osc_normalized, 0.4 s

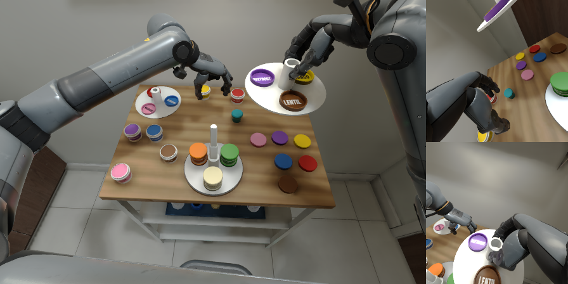R 511 -123 328, 0 40 -92, 100 0 0, 24, tips 16 26 123, 25 67 125, 6 66 124, -14 43 56. L 610 55 154, 3 0 -100, -42 91 -1, 62, tips 17 -7 123, 27 -86 125, 6 -86 125, -13 -41 66. Base. Head 5 55. Camera 122 7 591, 57 5 -82, 9 -100 0

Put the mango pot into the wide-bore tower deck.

[-0.230, 0.536, -0.162, -0.002, -0.004, -0.136, 0.81, 0.000, 0.000, 0.000, 0.000, 0.000, 0.000, 0.000, 0.000, 0.000, 0.000, 0.000, 0.000, 0.492, 0.151, -0.283, -0.035, 0.033, 0.429, -0.30, 0.000, 0.000, 0.000, 0.000, 0.000, 0.000, 0.000, 0.000, 0.000, 0.000, 0.000, 0.000, 0.000, 0.000, 0.000, 0.000, 0.000]
